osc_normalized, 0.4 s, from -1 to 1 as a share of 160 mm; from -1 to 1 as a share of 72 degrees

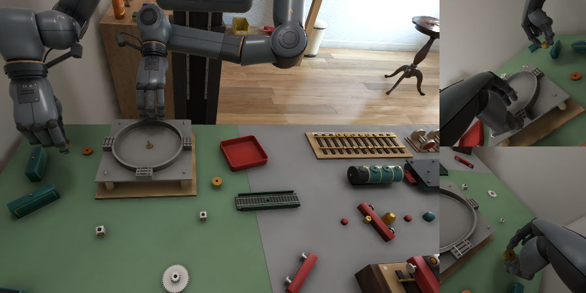R 486 -351 113, 0 0 -100, 99 16 0, 9, tips 15 28 123, 25 63 124, 6 45 63, -14 43 56. L 365 -173 98, 21 -1 -98, -98 7 -21, 34, tips 17 -22 124, 26 -72 125, 6 -72 125, -15 -72 121. Base. Camera 903 -113 510, -68 18 -71, 17 98 9

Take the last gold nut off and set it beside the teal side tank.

[-0.009, -0.012, -0.403, -0.002, 0.000, -0.008, 1.00, 0.000, 0.000, 0.000, 0.000, 0.000, 0.000, 0.000, 0.000, 0.000, 0.000, 0.000, 0.000, 0.001, 0.002, -0.002, 0.000, 0.000, 0.000, 0.30, 0.000, 0.000, 0.000, 0.000, 0.000, 0.000, 0.000, 0.000, 0.000, 0.000, 0.000, 0.000, 0.000, 0.000, 0.000]
